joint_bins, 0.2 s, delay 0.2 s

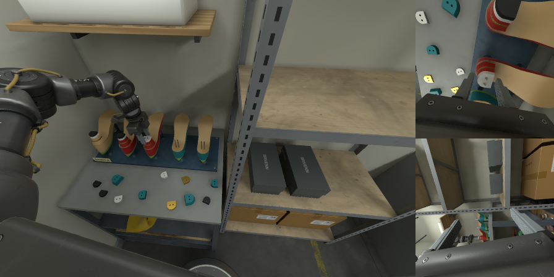R joints -47 1 -11 64 13 79 -92, 75 -215 -26, 99 9 10, 11 -11 -99, 110. L joints 94 47 -114 76 -67 9 39, 577 439 185, 4 -5 -100, 99 14 3, 46. Torso joints 850. Base. Camera 129 19 746, 67 16 -73, 23 -97 0

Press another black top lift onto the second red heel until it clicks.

131 127 129 122 127 130 128 255 128 149 120 141 135 121 114 107 132 128 128 128
